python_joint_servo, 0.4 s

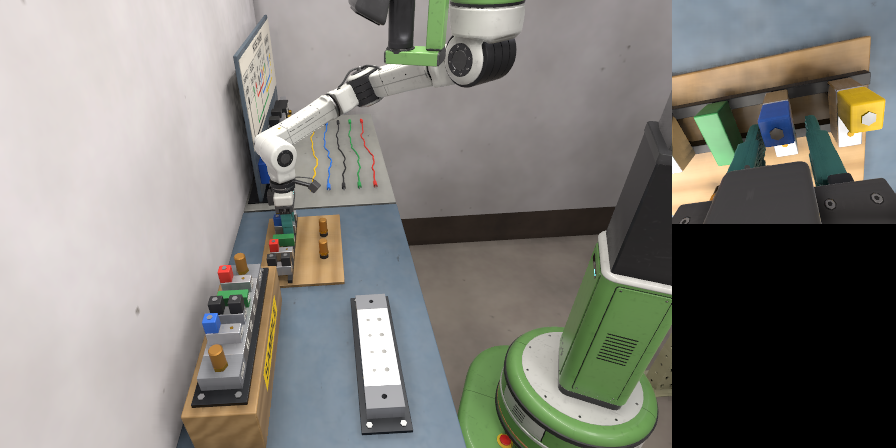R joints 32 71 -106 86 -109 74 -147, 777 128 904, 0 0 -100, 44 -90 0, 43. Torso joints 561. Base. Camera 212 954 1576, 37 -74 -56, -91 -42 -5
arm.servo_j([0.567, 1.236, -1.843, 1.509, -1.901, 1.296, -2.564])
arm.gripper.move(0.043)
torso.move(0.561)
base.move(0.000, 0.000, 0.000)

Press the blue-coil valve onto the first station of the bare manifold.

arm.servo_j([0.568, 1.237, -1.842, 1.511, -1.903, 1.294, -2.562])
arm.gripper.move(0.003)
